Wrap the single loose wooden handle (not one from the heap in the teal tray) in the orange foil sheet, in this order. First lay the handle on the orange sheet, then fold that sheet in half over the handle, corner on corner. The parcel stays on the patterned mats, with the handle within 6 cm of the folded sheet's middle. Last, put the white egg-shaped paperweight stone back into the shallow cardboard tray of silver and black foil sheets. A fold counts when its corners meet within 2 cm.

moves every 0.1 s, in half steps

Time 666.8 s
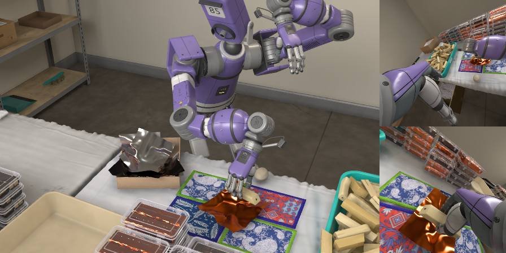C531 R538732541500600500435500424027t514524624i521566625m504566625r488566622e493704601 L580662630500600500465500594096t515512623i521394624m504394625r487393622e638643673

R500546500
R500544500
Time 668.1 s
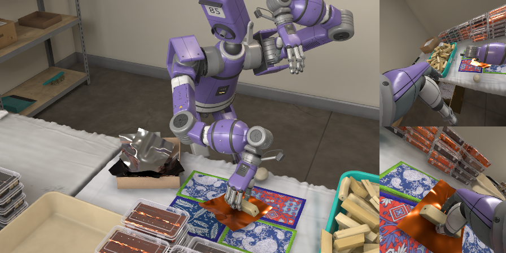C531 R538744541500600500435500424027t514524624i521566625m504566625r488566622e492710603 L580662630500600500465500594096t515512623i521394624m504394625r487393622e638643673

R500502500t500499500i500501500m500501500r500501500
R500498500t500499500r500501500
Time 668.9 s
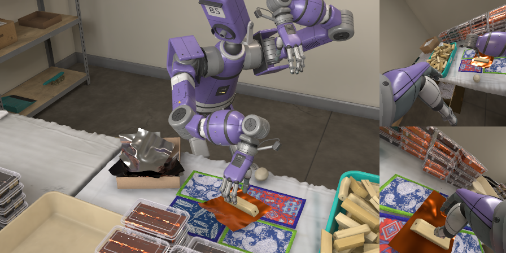C531 R533730534505600502434505425050t514514625i521579626m504579626r487578622e491701600 L580662630500600500465500594096t515512623i521394624m504394625r487393622e638643673

R445482428503508481500t501487499i500514499m500514499r500514500e491468494
R452494438503506483500r500510499e497472495
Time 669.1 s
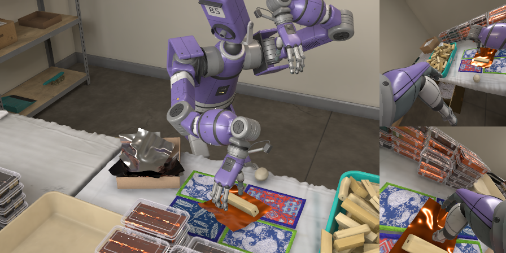C531 R528728528511599503432510427065t514506625i521587626m504586626r487586622e491697599 L580662630500600500465500594096t515512623i521394624m504394625r487393622e638643674

R462510453500504490500t500497500
R474520469499502496500i500501500
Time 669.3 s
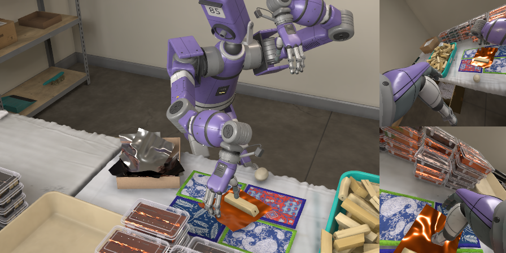C531 R523729521517598504431515429076t515501624i521592625m504592625r487592622e491695599 L580662629500600500465500594096t515512623i521394624m504394625r487393622e638643673

R487516485r500501500
hold
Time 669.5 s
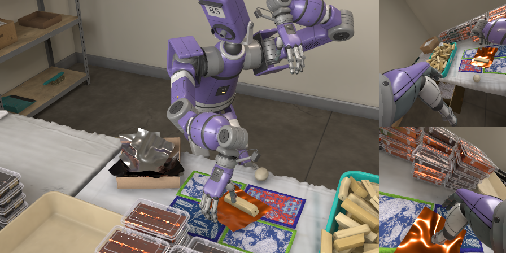C531 R521731519518598504431516429077t514501625i521593625m504593625r487593622e491695599 L580662629500600500465500594096t515512623i521394624m504394625r487393622e638643673

hold
hold
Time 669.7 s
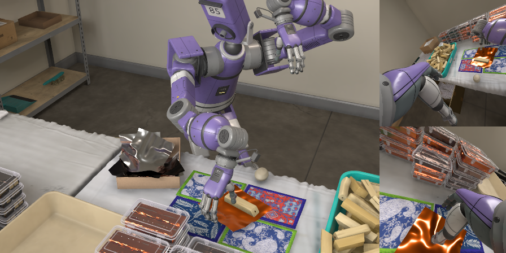C531 R521731519518598504431516429077t514501625i521593625m504593625r487593622e491695599 L580662629500600500465500594096t515512623i521394624m504394625r487393622e638643673

R501526502501500502500
R505548504
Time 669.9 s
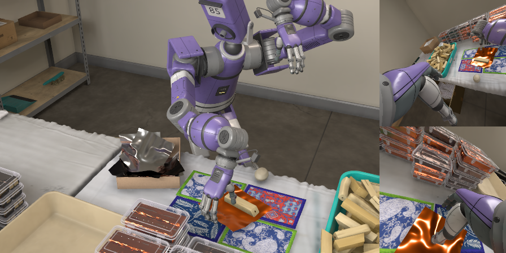C531 R521733519518598504431516429077t514501625i521593625m504593625r487593622e491696599 L580662630500600500465500594096t515512623i521394624m504394625r487393622e638643673

R515548514505498507500
R525536526508498509500
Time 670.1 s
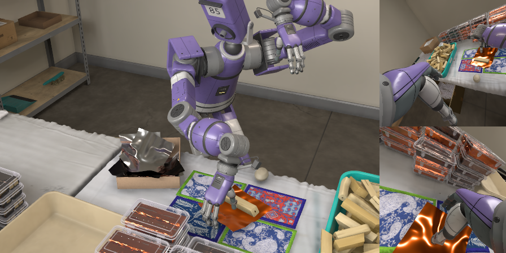C531 R522738521516599506431515429077t514501625i521593625m504593625r487593622e492699599 L580662629500600500465500594096t515512623i521394624m504394625r487393622e638643673

R533502533508498509500
R533474533507498507500
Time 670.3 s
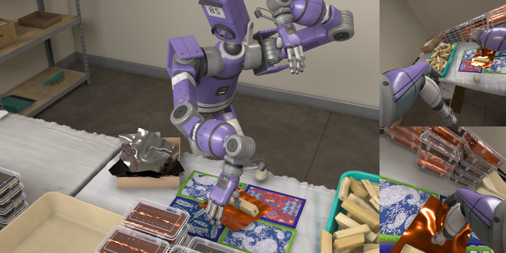C531 R526739524512599509431515429077t514501625i521593625m504593625r487593622e494700600 L580662629500600500465500594096t515512623i521394624m504394625r487393622e638643673

R529456531
R529450531
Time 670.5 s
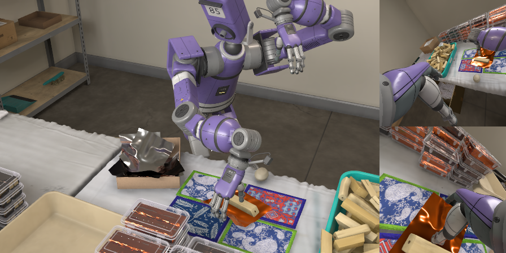C531 R529735528511599511432515429077t514501625i521593625m504593625r487593622e495698599 L580662629500600500465500594096t515512623i521394624m504394625r487393622e638643673

R528452529
R533456533
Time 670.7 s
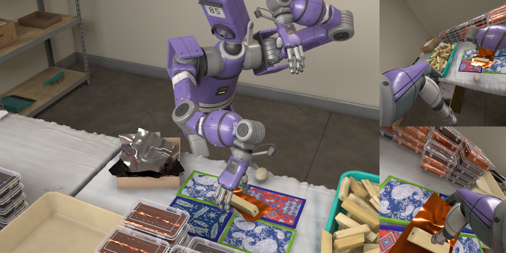C531 R531731530511599511431515429077t514501625i521593625m504593625r487593622e496697599 L580662630500600500465500594096t515512623i521394624m504394625r487393622e638643673

R539466539
R541476542
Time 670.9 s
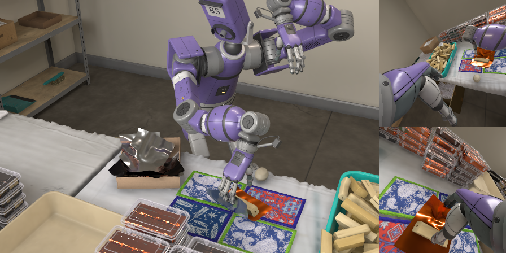C531 R536725535511599511432515429077t514501625i521593625m504593625r487593622e497697599 L580662630500600500465500594096t515512623i521394624m504394625r487393622e638643673

R544486545e512494499
R542498544e503486498
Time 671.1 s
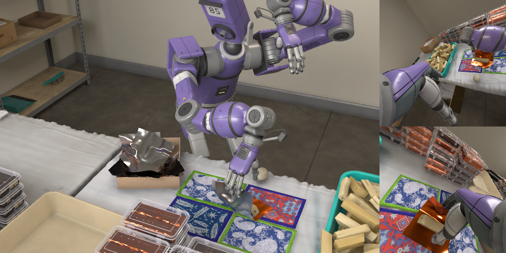C531 R541724540511599511432515429077t514501625i521593625m504593625r487593622e498696599 L580662629500600500465500594096t515512623i521394624m504394625r487393622e638643673

R539516541503500500500e502492499
R533534538503500498500e501510502
